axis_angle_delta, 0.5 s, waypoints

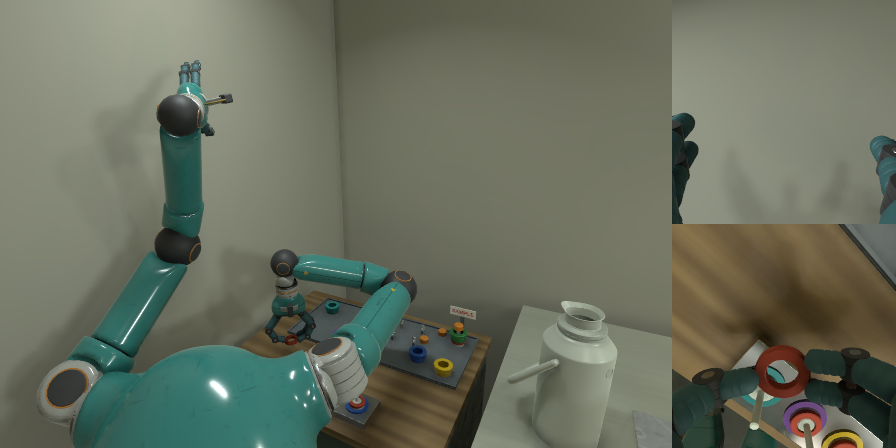R 433 -144 88, 1 0 -100, 12 -99 0, 30, tips 0 -26 130, 12 22 131, -12 21 131. L 461 9 731, 100 2 8, 8 -12 -99, 126, tips 0 75 145, 12 -74 147, -12 -74 147. Base. Camera -547 -184 756, 94 -9 -33, -11 -99 -5

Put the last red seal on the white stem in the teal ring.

right position: -6.1 2.1 0.7; rotation: 0.27 0.96 0.09 0.5; gripper: 1.5; thumb: 0.0 0.6 -0.2; index: 0.0 -0.5 -0.2; middle: 0.0 -0.5 -0.2
left position: 0.0 0.0 0.0
base: 0.0 0.0 0.0
